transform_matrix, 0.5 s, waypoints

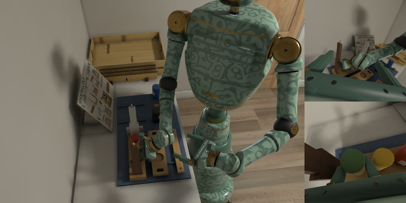R 497 -219 103, 44 -56 -70, -78 -62 0, 43. L 455 19 330, 0 -99 -11, -100 0 -1, 110. Base. Camera 1071 305 1250, -58 -41 -70, -55 84 -3
right matrix: 0.434 -0.784 0.444 0.497 -0.544 -0.621 -0.565 -0.219 0.718 0.004 -0.696 0.103; gripper: 0.043
left matrix: -0.005 -1.000 0.003 0.455 -0.109 -0.002 -0.994 0.019 0.994 -0.006 -0.109 0.330; gripper: 0.110
base: 0.000 0.000 0.000

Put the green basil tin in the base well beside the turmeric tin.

right matrix: 0.433 -0.782 0.449 0.499 -0.542 -0.623 -0.564 -0.222 0.721 0.001 -0.693 0.097; gripper: 0.033
left matrix: -0.006 -1.000 0.002 0.455 -0.108 -0.002 -0.994 0.020 0.994 -0.006 -0.108 0.330
